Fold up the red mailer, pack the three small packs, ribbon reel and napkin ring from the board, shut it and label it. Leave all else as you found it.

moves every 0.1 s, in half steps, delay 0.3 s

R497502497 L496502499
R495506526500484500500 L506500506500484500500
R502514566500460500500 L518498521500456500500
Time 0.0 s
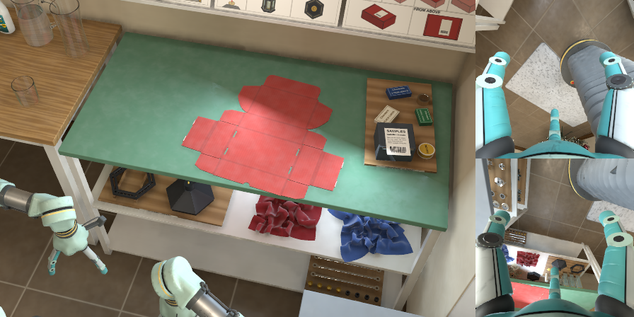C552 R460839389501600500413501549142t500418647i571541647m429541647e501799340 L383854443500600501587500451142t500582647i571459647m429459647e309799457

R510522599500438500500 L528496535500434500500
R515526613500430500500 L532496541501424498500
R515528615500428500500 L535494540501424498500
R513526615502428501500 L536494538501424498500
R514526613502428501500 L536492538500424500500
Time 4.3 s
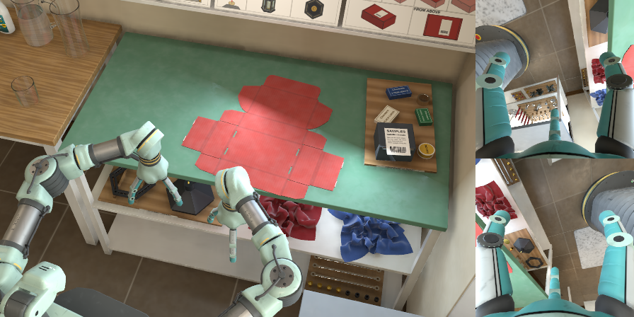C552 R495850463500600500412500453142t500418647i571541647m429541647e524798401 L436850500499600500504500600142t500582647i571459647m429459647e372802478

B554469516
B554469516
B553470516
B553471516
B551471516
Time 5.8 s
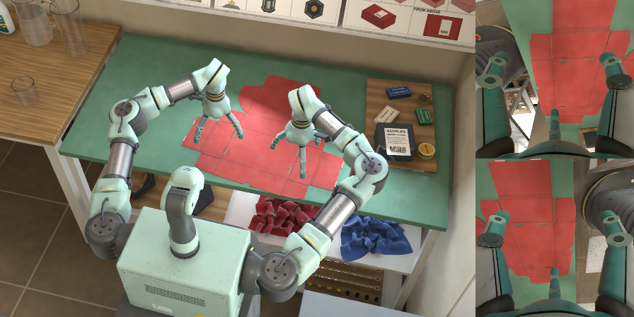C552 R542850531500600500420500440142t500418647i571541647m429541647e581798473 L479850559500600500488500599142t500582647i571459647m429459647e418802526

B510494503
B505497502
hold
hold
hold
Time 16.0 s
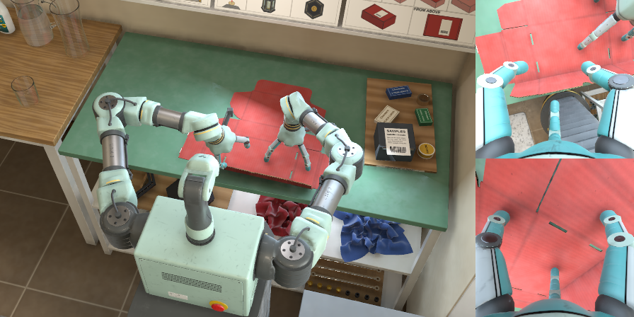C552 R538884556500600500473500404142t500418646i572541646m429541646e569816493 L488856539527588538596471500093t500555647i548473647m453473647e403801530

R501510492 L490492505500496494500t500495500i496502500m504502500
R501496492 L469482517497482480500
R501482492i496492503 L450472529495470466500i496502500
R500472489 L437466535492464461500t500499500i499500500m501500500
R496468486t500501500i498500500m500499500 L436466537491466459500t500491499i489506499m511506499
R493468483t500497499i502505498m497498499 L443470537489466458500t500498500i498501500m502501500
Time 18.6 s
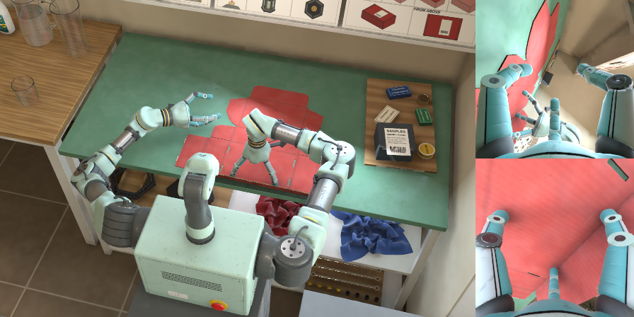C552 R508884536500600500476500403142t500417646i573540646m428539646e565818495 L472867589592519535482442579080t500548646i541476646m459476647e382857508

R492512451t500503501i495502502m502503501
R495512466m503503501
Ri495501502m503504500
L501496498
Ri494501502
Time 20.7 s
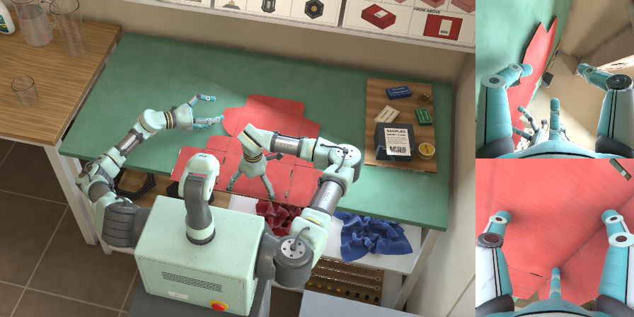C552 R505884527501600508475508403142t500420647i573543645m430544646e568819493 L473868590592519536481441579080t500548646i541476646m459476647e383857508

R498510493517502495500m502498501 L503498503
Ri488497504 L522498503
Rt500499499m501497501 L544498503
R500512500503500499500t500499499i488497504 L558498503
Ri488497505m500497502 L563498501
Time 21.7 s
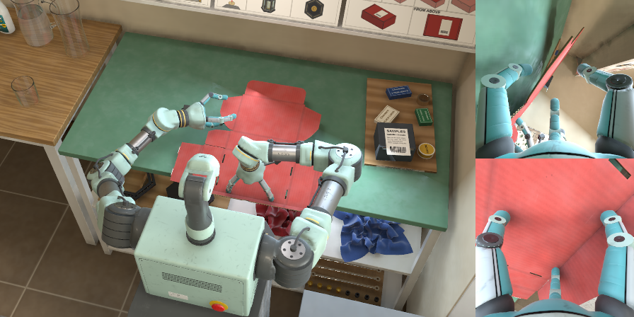C552 R505883526505597523476523406142t500418647i572542647m430542647e569818493 L487868591592519536481441579080t500548646i541476646m459476647e394858513

R501514504491502501500i488496504 L503488484534516506500t500496500i497502500m503502500
R502516507486502504500m500497500 L497484480537520504500t500491500i489506499m511506499
R502518507483502505500i488496504 L493476477540526501500t500497500i497502500m503502500
R502518507482502504500m500496501 L489468471540530501500t500492499i488507498m511506498
R502520507481502506500 L487458464540530501500t500502500i501499500m497498500
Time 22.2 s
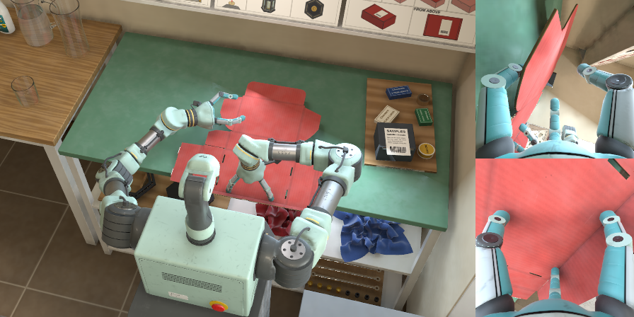C552 R505883526505598518476519405142t500418646i571542647m429542647e568818494 L492866589594515531490426567077t500546646i541476646m460477647e397859513

R502522507479502505500 L485450457539528505500
R502522507479502505500i488495503 L486446449538526507500
R502522507483502505500 L484448442540524512500i498501500
R501520504490502503500m500495501 L484452437542522515500i496503500
Ri490495504 L485462433542520519500i495504500
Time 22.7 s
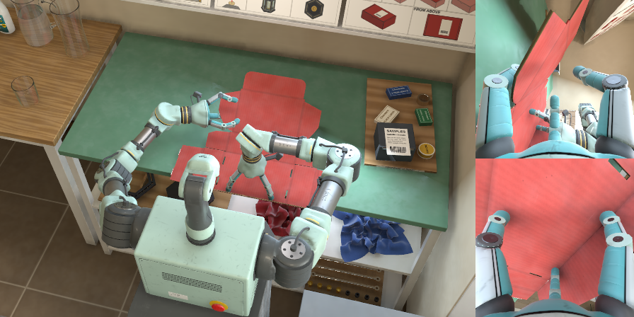C552 R505884527501600503476503403142t500418646i571542647m429542646e567819494 L490858581599511513504409541072t500543646i541475647m464479646e394857514

Ri492495504 L487470434543518522500i495505500
L488480437543516522500i495505499
Rt500501501i492495503 L488484438546514520500i494505499
Ri493495503 L488492438546514520500i494505499
L489494447541512516500
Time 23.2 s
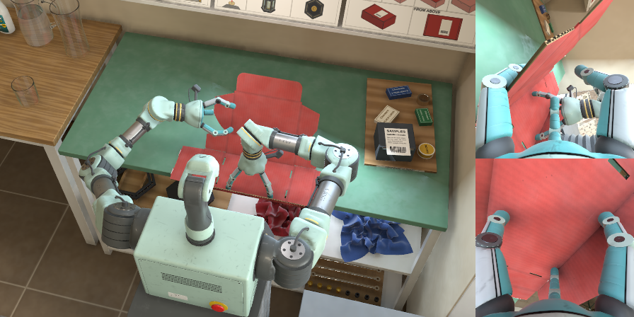C552 R505884527500600499475499403142t500418646i569541647m429541647e566819494 L486850566598522503522403507074t500544646i540476647m462478646e382850513

Rm501497501 L498498489507504505500
Ri494495503 L510502533472494488500i496504500
Ri494496502 L519508568448486478500
L522516577443482474500i497502500
Ri495496502 L520528581442480473500
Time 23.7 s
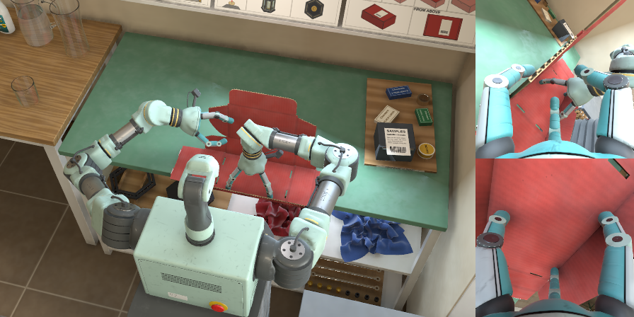C552 R505884527500600499475500403142t500418647i569541647m429540647e566819495 L484849557595531502531407482071t500544646i537479646m462478646e378847512

Rm501497501 L520540583441476475500i498499500
L520554583444472478500i499499500
Ri496496502 L520562577448470484500i500498500
Rt500501500 L514548551465478492500
L509524524i501498500
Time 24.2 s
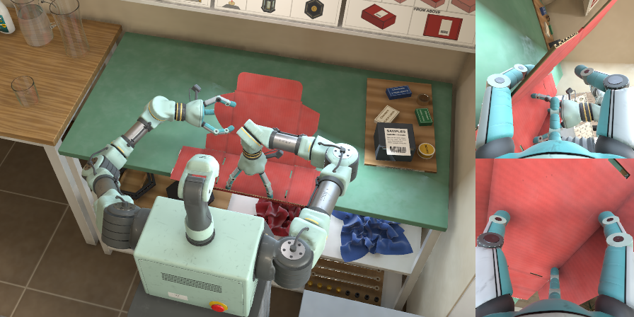C552 R505884527500600500475500403142t500418647i569541647m429541647e567819494 L488854575599513506511405528069t500544646i536481647m462478646e392855514

Rm500497501 Li501498500
Ri497496502 Li502499500
hold
hold
Ri497496501m500497500
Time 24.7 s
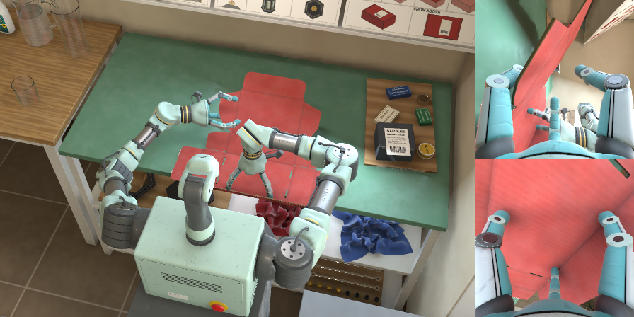C552 R505884527500600499475500403142t500418646i570541647m429541647e566819494 L491861584598510515502412547071t500544646i537478647m462478646e397858514

Ri498496501 L499500502
hold
L499500502
hold
hold
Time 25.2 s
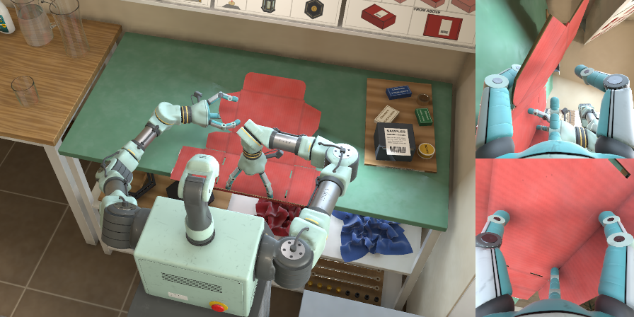C552 R505884527500600500474500403142t500418646i570541647m429541646e567819494 L490861584598510516502412547071t500544646i538478647m462478646e397858514

Rt500502501i498497501
hold
R504512499i499497501
R504496499
R523480495i499497502
R555464488500500500500
R589462476i501501500m501501500
R609474466504500499500t500499500i501502499m500502500 L502494494
R616488464
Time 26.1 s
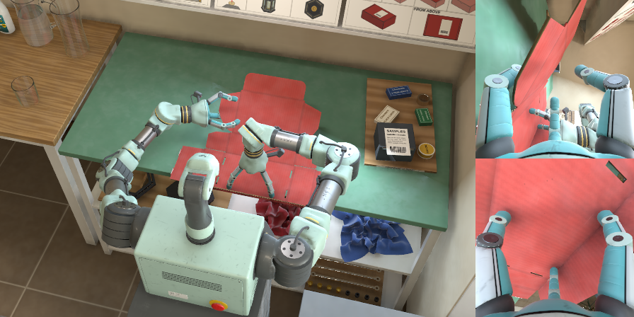C552 R509882527500600498475498403142t500420647i570538648m429538647e570817493 L490862585598510516502412548071t500544646i538478647m462478646e397858514

R620496466i501502499m500502500
R619498468
R619498468t500499500
R617498467
R617498467
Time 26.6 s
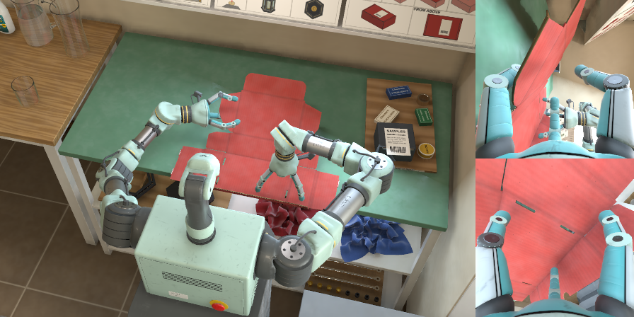C552 R535879520500600501475501403142t500419647i571541647m429541647e591813477 L490862585598510516502412547072t500544646i538478647m462478646e397858514

R611504469498500499500
R597516472
R569530479497500497500
R536544487496500494500
R512540496496500494500 L495486485510506501500t500492500m507504500
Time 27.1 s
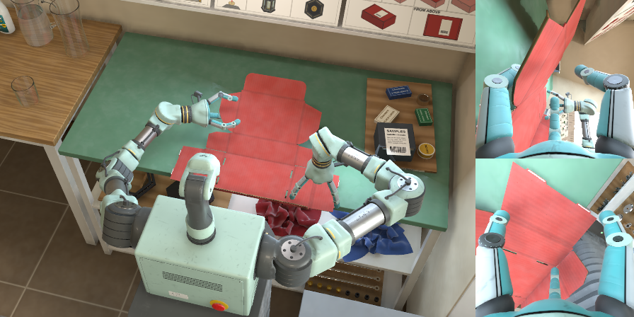C552 R561880513500600500475500403142t500418647i571541647m429541647e605812459 L491861585598510516502412547072t500544646i538478647m462478646e397858514

R500524500 L484466467528518504500t500496500i495503500m505503500
Rt500501500 L479450446544526509500t500486497i480511495m518511495
Rm501498501 L480448436551528518500t500477492i466520486m530517487
Rm501497501 L483456428553524525500t500470487i460523478m536521479
Rt500501500 L483466426554522527500t500480492i474515485m523513487
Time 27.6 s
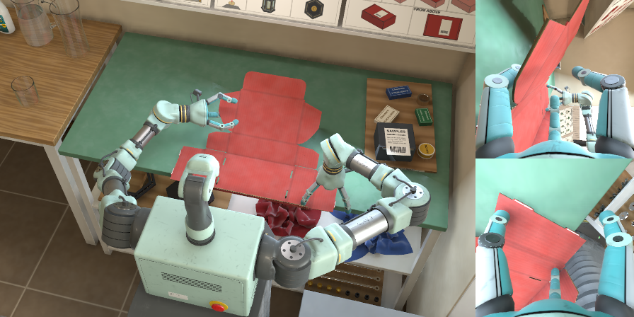C552 R566884512501600500475500403142t500417647i571541647m428543646e606814456 L488857579599511509507406533060t500538646i535480646m469482646e394856514

L482474424555520525500t500515507i520488509m480489510
Rm501496501 L481482426555518524500t500525511i526484512m473482515
Rm501495502 L483492426555518524500t500528510i528482511m471482514
L484498431557518524500t500508502i519488504m488492504
Rm502494502 L483504433557518524500t500498499m498499500
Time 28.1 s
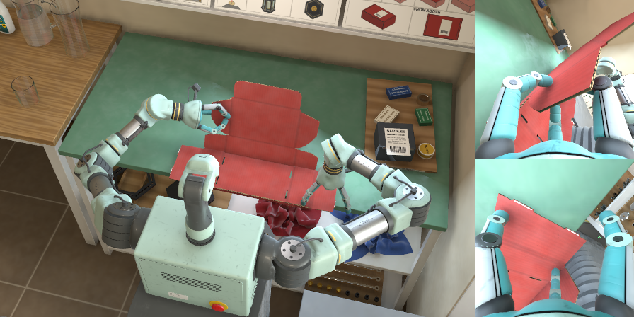C552 R566884512500600500476500403142t500417646i571541647m428543646e607814456 L484850563596529501529405488035t500528645i524487645m481490643e380848513

Rt500503501 L479508431555520524500t500494498i500498500
L478514429556520522500i495501499
Rm502493502 L477522426556522522500i491504499
Rt500504502 L476530424557522520500i489506499
L473538425555522519500i488507499
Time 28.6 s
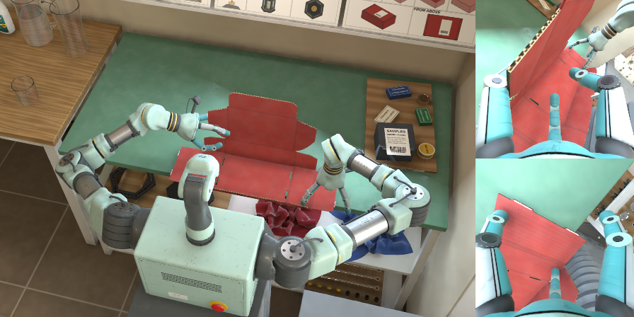C552 R566884512500600500476500403142t500417646i571541647m428543646e607814456 L479852547589545505540427444063t500534647i544474649m470483647e369841508

Rm502492502 L475544432552522516500i488508498
L479544446546520514500i489508498
Rt500505502m503492502 L484544456540520512500i490507497
L483542462537518511500
Rm503491503 L489534471529514508500i494504498
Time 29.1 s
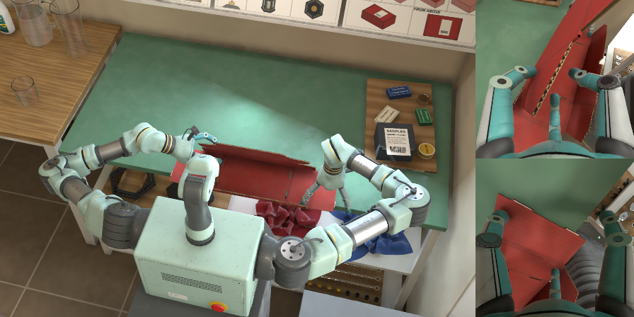C552 R566884512500600500476500403142t500416646i571541647m428542646e607814456 L473861531583554512535464414054t500534647i532481647m470483647e359839501

Rt500506503 L493518483517508506500
Li496503499
Rm504490503 Li497503499
Rt500507503
Rt500507502
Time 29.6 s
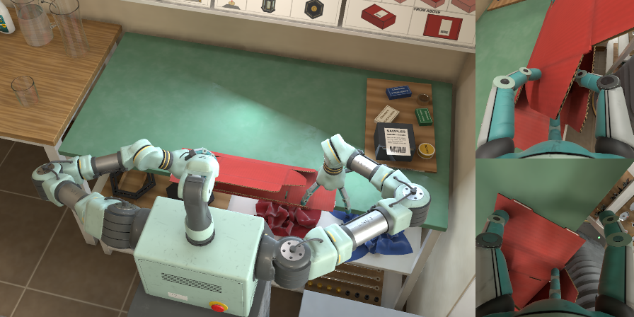C552 R566884512500600500476500403142t500417646i571541647m428542646e607814456 L471868526582556515528484405051t500534647i528483646m470483647e356840497

Li497503499
Rm504489503
Li498503499
Rm505489504
Rt500508503m505488504
hold
L506488506487494495500t500509500i506499500m493496500
L514466520465484490500t500517500i515493500m486492500
Rt500509503m506487504 L523446538446474485500t500518500i520490499m485491500
L531438557436472482500i518490499
L533442569433474479500i513492499
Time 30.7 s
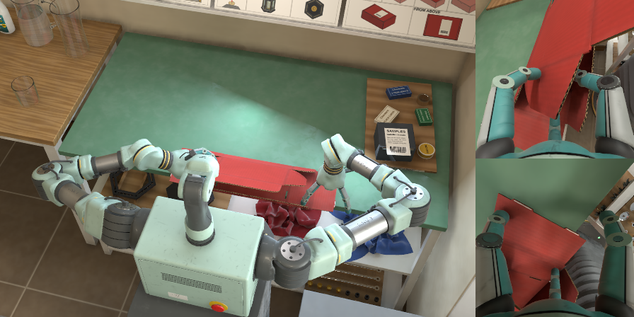C552 R566884512500600500476500403142t500417646i571541647m428542646e607814456 L471866527582555514530479407058t500538647i531483646m468481647e357840498

L534448578434476477500
Rm506486504 L534456580435476475500
L531464581435476475500i499500500
Rt500510504 L529474580435476475500i495501501
Rm507486504 L527480581435478475500i493502501
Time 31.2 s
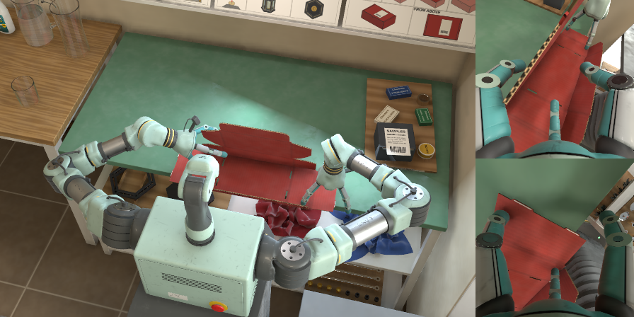C552 R566884512500600500476500403142t500417646i571541647m428542646e607814456 L478854541588547505539433437094t500553647i553471646m455474647e367842507

R499510496t500512501i493496500m510491501 L519490579436480476500i494503501
R499494496t500513500i490494499m512492500 L510498575441482475500
R498466499i491495499 L481498561456484480500
R496430505t500511500i491495499m512494500 L443494537476490490500
R492400512t500507500i490494500m511495500 L409488517
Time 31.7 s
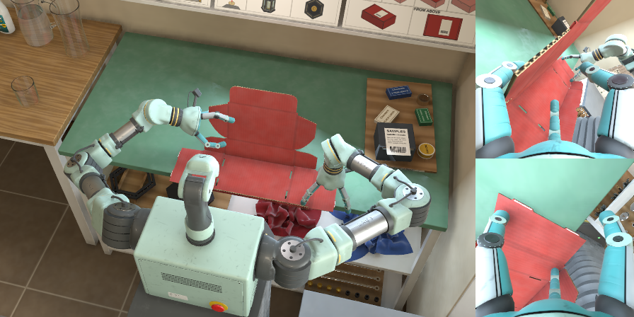C552 R566884512500600500476500403142t500419646i567539647m429540646e606814456 L484849559595530500530405487091t500553647i547473646m455474647e379848512

R489388513t500506500i489494500m511494500 L393486509
R477396517500506500500t500505500i489494500m512494500 L402480495492496512500t500509500i507496500m492496500
R458412523500516500500t500506500i491495500m510495500 L421468477477488534500t500517500i514492500m485491500
R435438528500528500500t500507500i495497500m505497500 L441456458464482555500t500526500i521488500m478488500
R414464527502536501500t500508500i496498500m503498500 L448450450459478564500t500521500i519489500m480489500
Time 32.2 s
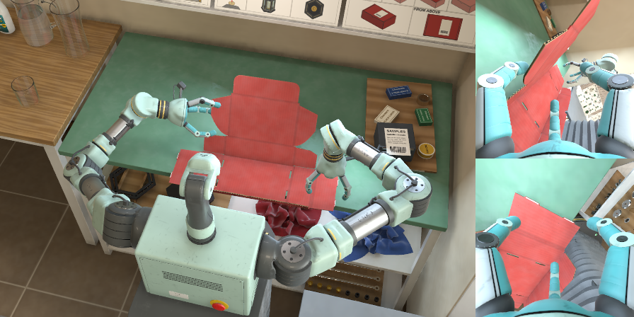C552 R565867514502600498475499403107t500435647i552530646m448530646e605803459 L469847567597524502524403504090t500553647i547473647m455473647e371845508

R402484527502542501500t500509500 L456454451455472563500t500514499
R397496528504544501500t500504500i490494499m511494499 L468460453452464557500m495497499
R396496529503544503500t500518498i472484494m528484494 L485470459451456549500t500501500
R399496528503544503500t500502500i501500500m499501500 L504480465455446539500
R418496522501536503500 L519486469457440532500
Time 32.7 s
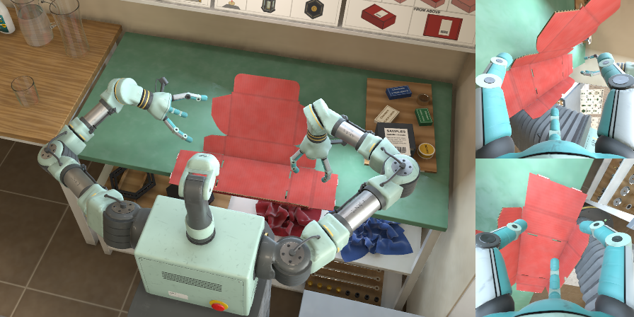C552 R547856521502600498451499413088t500446647i544526646m456525646e594800473 L455839558578562503557427537142t500582647i571460647m429459647e362822509

R454498511502522501500 L528490469458436528500
R485498501 L528490469457434527500
L530490470458434528500
L523490476466446524500
L513494486480470514500
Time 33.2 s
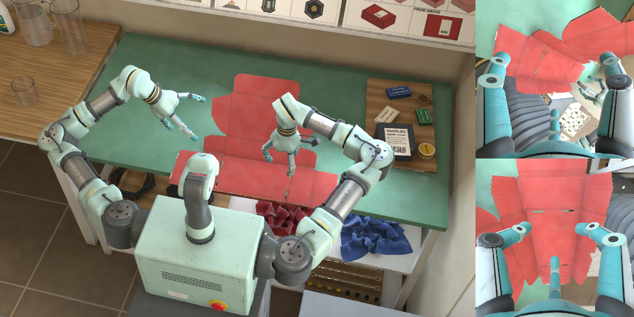C552 R529856526500600500430500429083t500450647i542524646m458525646e584802483 L456836551555583506545464582142t500582647i571459647m429459646e368812515

hold
hold
hold
hold
hold
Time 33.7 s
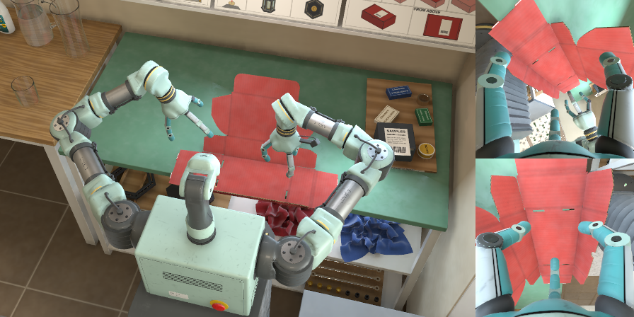C552 R530856526500600500430500429085t500449647i543525646m456525646e585802483 L459836547542591504522486597142t500582647i571459647m429459646e374808519

hold
R504496499 L501498496
R507494498 L501496496
hold
L501496496
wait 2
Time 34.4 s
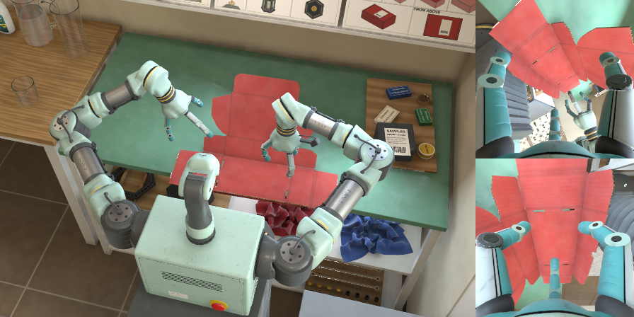C552 R530855526500600500430500429085t500449647i543525646m456525646e585802482 L459836547542591504522486596142t500582647i571459647m429459646e374808519

Lt500501499i501499499m499500500
Lt500507496i506496496m494496497
Lt500517490i515491491m485491491
Lt500523484i521488485m479488485
Lt500521484i519489485m481489485
Lt500512489
hold
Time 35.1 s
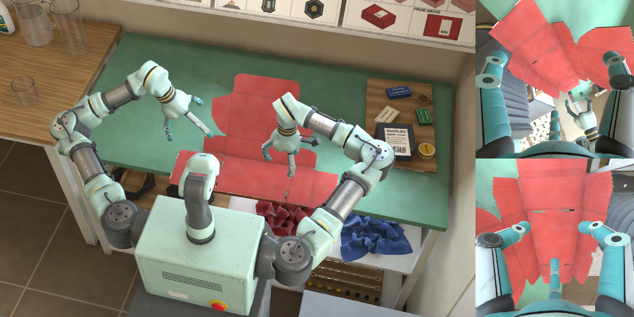C552 R530855526500600500430500429085t500449647i543525646m456525646e585802482 L459836547542591504522486596142t500593641i580454642m420454642e374808519

hold
hold
R502532507500496500500 L513522481499482515500
R503566516500492500500 L525546464498462529500
R505588515500492500500 L537562454497450539500
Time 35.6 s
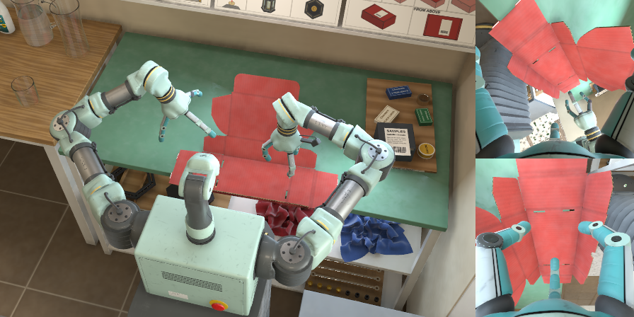C552 R530855526500600500430500429085t500449647i543525646m456525646e585802482 L459836547542591504522486596142t500609627i595445629m405445629e374808519

R506584508 L539564454497448539500
R504578499 L537566454496450541500
R499574496 L535566455496450541500
R499562496 L535566455496450541500
R499550497 L535570461497450539500
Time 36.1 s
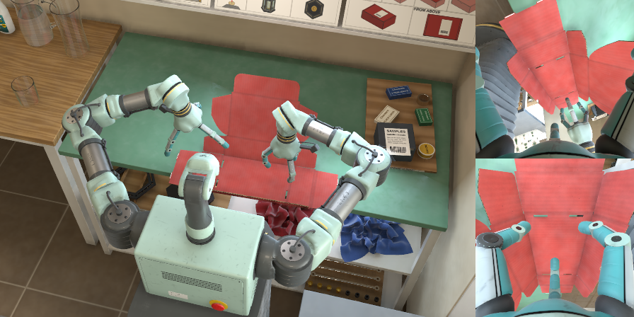C552 R531871529500600500433500426085t500449647i543525646m456525646e584812483 L464848540517598511494490599142t500609627i595445629m405445629e389806526

R500540500 L536582476498460535500
R499534497e495518502 L535592495500472532500e600546512
R499522497e496520501 L525578502502486518500
Rm499500501 L512554502504494506500
Ri499500502 L501534503505498498500
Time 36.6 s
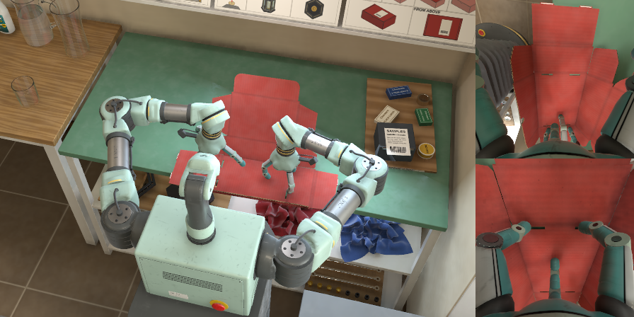C552 R531884529500600500433500426085t500449647i544525646m457526646e584819483 L472865532483598508462486591142t500609627i595445629m405445629e414809531

Ri499501502 L501530504504500495500
Rt500501500m499500502 L503520520
L508508539503502499500
Rm498500502 L511500553
Ri498501502 L512498557
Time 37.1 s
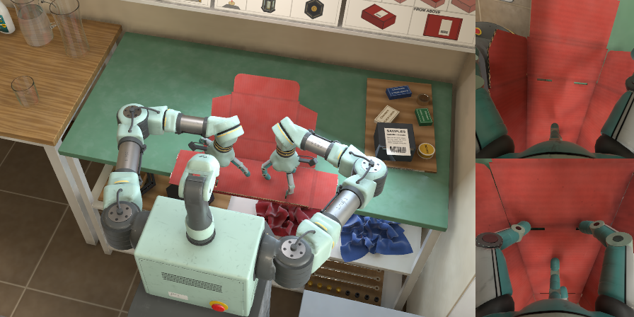C552 R531884529500600500432500426085t500449647i544525646m457525646e584820483 L474877533478597510459482589142t500609627i595445629m405445629e417816531

L512500557503500499500
L511500553
L515504531497508497500i498501502
Rm497500501 L516506508491516497500i498501502
Ri498501502 L518510491487522495500
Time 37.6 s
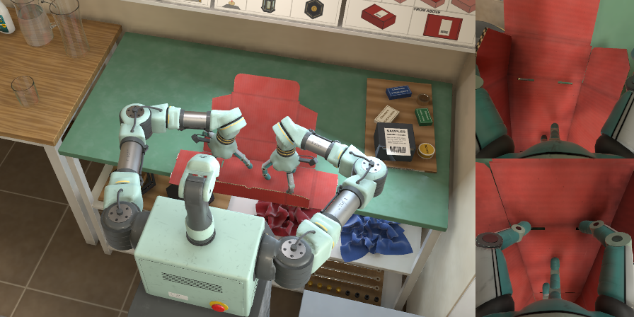C552 R531883529499600500433499426085t500449646i544525646m457525646e584820483 L476877545478597510459481589142t500609627i597444627m405445629e420815532

Rm496501502 L516510484486520497500i497501503
L509508475491514501500i496501503
Ri498502502 L501506466498506506500
R501522496m496502501 L496506458501502509500i495503504
Ri497502501m495502501 L493502459503500510500
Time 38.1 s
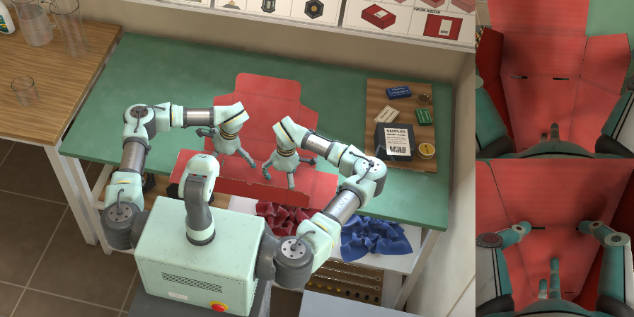C552 R531883529499600499433499426084t500450647i544525647m457524647e584820483 L479879545480598505469489595142t500610627i598444627m405445629e422815532

L495502471502500507500
Li499499500
L500502494i501498499
hold
Rm495502500 Li502498498
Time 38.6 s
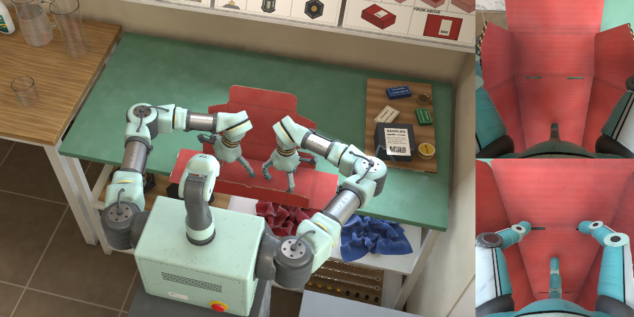C552 R531883529499600499433499426085t500450647i544526647m457525647e584820483 L479879538474596506472486595142t500609627i593447631m405445629e424815532

hold
hold
R499504496i498501501
R499482496m495502501
R499446497
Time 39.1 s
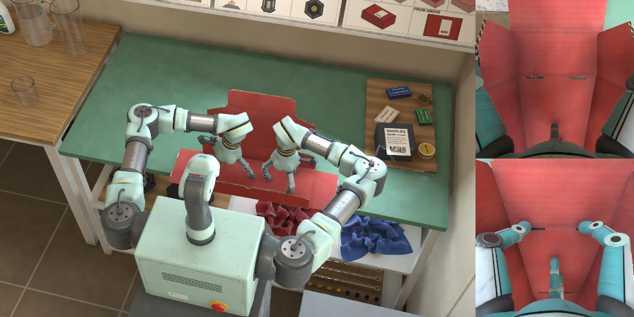C552 R531883529499600499433499426085t500450646i544526647m457525646e584820483 L479880538474596506472486595142t500609627i595445629m405445629e424815532

R499410496t500495500i504502500m496503500 Li501499499
R503390491t500492500i508503499m496503499
R512394479503498499500i508502499m498502499 L499498497501498503500
R535424455507494498500 L496502499503498510500
R557458429511490498500 L496506499505500517500
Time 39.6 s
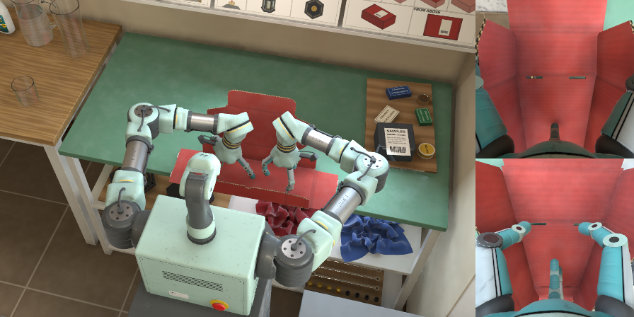C552 R531873529500600500433500426090t500448647i543527647m451528647e585811483 L479880538474596506472487595142t500609627i596445628m405445629e424815532

R572484411514488496500 L498504499505500515500i499500501
R575490406515486495500 L501504498503500510500i499501501
R575494407513486494500
R572494409513486494500
R572494409512488496500 Li499501501
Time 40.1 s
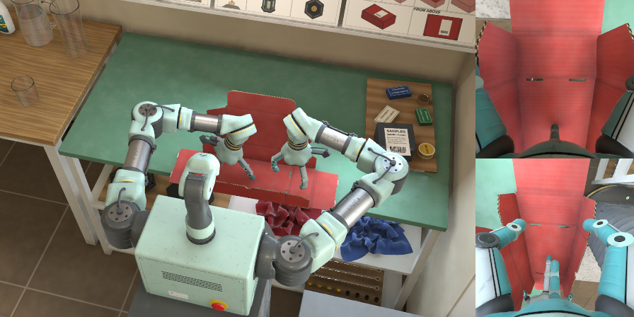C552 R542861516502600508437507422100t500442647i550529647m450529646e599805467 L478880538468594508472483595142t500609627i596444627m403444628e428813531

R568492414514488496500 Lm502502502
R546494440
R521496471
Lt500501500
hold
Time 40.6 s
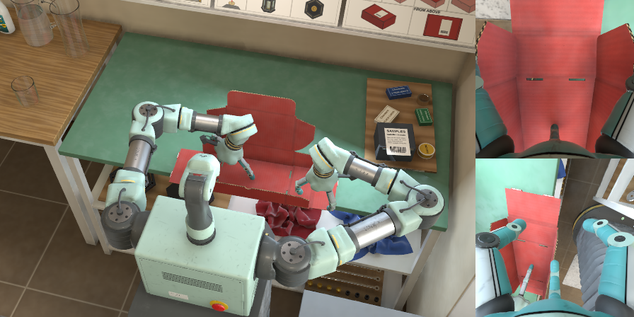C552 R559859495504598520446519418100t500442647i550529647m450529646e613805440 L478880538468594507472483595142t500609627i596445628m404444628e428813531

hold
hold
Lt500499501
R496498501 Lt500498501
hold
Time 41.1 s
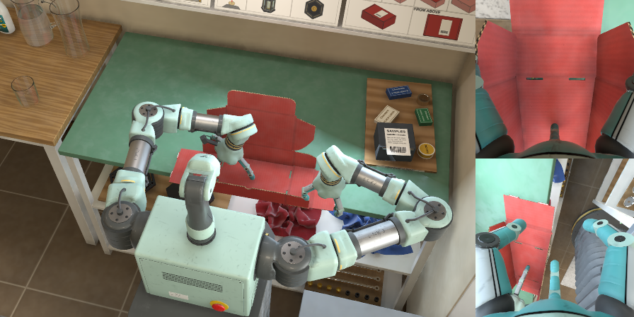C552 R560859494504598520447519418100t500442647i550529647m450529646e613805440 L479880538468595507472483595142t500610626i595445629m405445629e428813531

R496498501
hold
hold
R497536503
R497574509
R497598516
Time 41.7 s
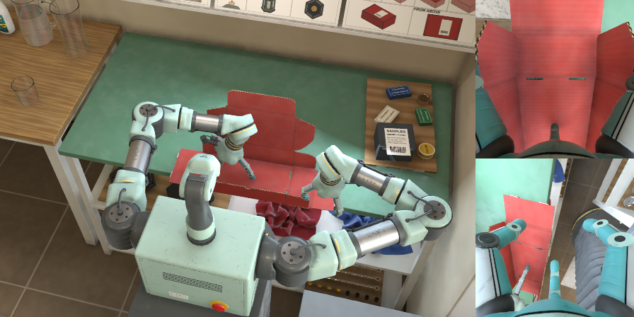C552 R560859494504598520447519418100t500442647i550529647m450529646e613805440 L479880538468595507472483595142t500609627i595445629m405445629e428813531

R499590527500502500500 L496506499
R502562547501502503500 Li500499500
R506534568499502508500
R498508580492506512500
R482498581482514510500 Li499501501
